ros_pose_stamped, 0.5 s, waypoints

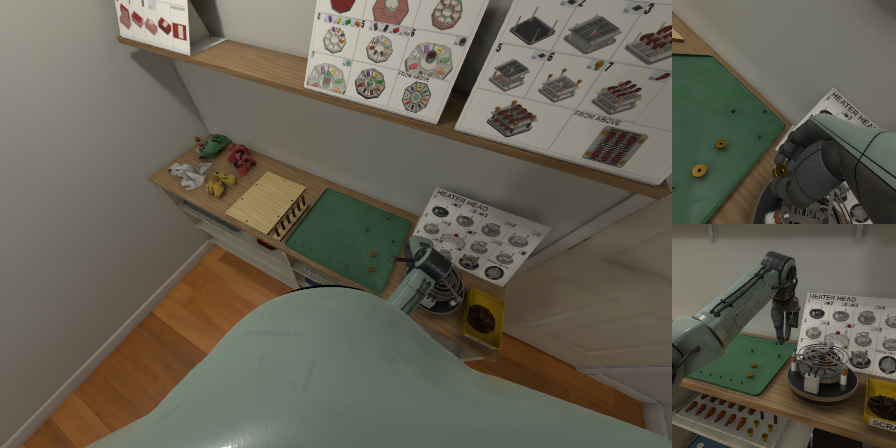R 437 -315 1034, 1 0 -100, 91 -41 1, 16, tips 19 38 148, 31 75 150, 8 73 150, -13 51 67. Base. Camera 101 -6 1807, 56 -5 -83, -10 -100 0
pose: {position: {x: 0.4373, y: -0.3148, z: 1.0339}, orientation: {x: 0.840, y: 0.543, z: 0.002, w: 0.002}}
gripper: {position: 0.0163}
thumb: {thumb_x: 0.0195, thumb_y: 0.0383, thumb_z: 0.1481}
index: {index_x: 0.0308, index_y: 0.0748, index_z: 0.1495}
middle: {middle_x: 0.0077, middle_y: 0.0727, middle_z: 0.1498}
ring: {ring_x: -0.0134, ring_y: 0.0512, ring_z: 0.0672}
base: {forward: 0.0000, left: 0.0000, turn_left: 0.000}

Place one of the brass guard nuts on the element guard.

pose: {position: {x: 0.3179, y: -0.4376, z: 1.0368}, orientation: {x: 0.654, y: 0.757, z: 0.000, w: 0.002}}
gripper: {position: 0.0018}
thumb: {thumb_x: 0.0205, thumb_y: 0.0504, thumb_z: 0.1449}
index: {index_x: 0.0298, index_y: 0.0686, index_z: 0.1477}
middle: {middle_x: 0.0073, middle_y: 0.0669, middle_z: 0.1471}
ring: {ring_x: -0.0134, ring_y: 0.0512, ring_z: 0.0671}
base: {forward: -0.0001, left: 0.0000, turn_left: 0.000}
